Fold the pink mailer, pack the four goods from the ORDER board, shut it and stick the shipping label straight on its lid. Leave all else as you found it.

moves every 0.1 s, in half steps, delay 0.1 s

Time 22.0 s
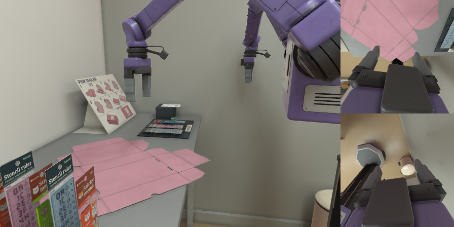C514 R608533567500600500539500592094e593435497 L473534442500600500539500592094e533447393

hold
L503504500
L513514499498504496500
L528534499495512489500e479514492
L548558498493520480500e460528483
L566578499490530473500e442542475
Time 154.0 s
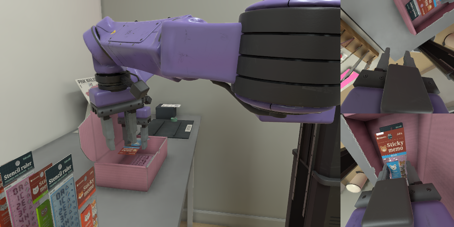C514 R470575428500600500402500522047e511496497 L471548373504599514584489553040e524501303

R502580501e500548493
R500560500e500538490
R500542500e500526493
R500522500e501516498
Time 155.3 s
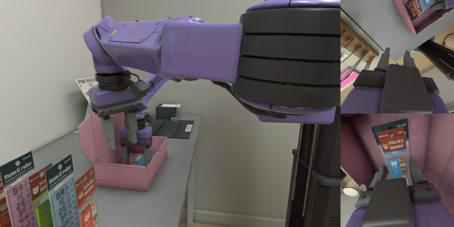C514 R471588428500600500402500522065e511504495 L471548374504599514584490553040e524501303

R499454502
R499408504e500450520
R508380523
R519386549500500500496
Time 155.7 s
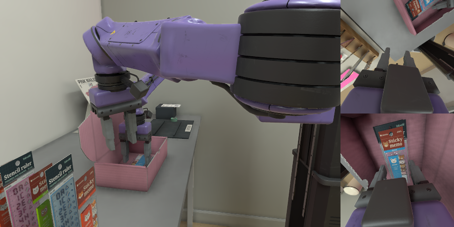C514 R470579428500600500402500522065e511497498 L471548374504599514584489553040e524501303

R530422587e528448590
R540458614501500498497e541470610
R545484632e554486622
R548494637e564492619
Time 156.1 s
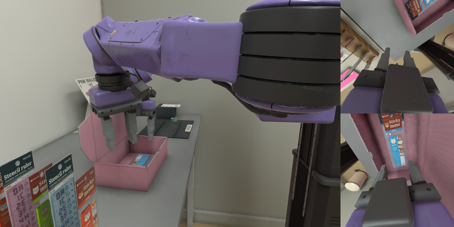C514 R474566440499600500402499522058e515490510 L471548373504599514584489553040e524501303

R548496637e577492618
R548498637501500498497e586498613
R547500639e593502603
R543500641e602508597
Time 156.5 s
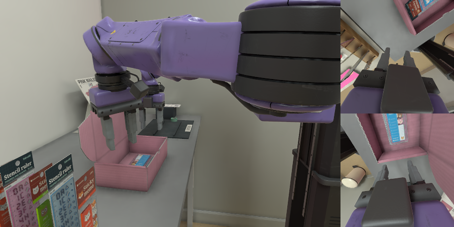C514 R482565463499600500402499522055e527489531 L471548374504599514584489553040e524500303

R540500641
R537500642
R535500642
R535498642500500500500
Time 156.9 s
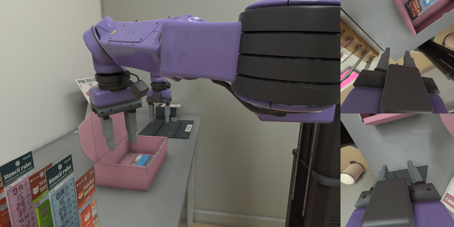C514 R488565487500600500402500522055e544490546 L471548374504599514584489553040e524500303

R535498642e611526544
R535500642
R533500644
R533500644501500498497
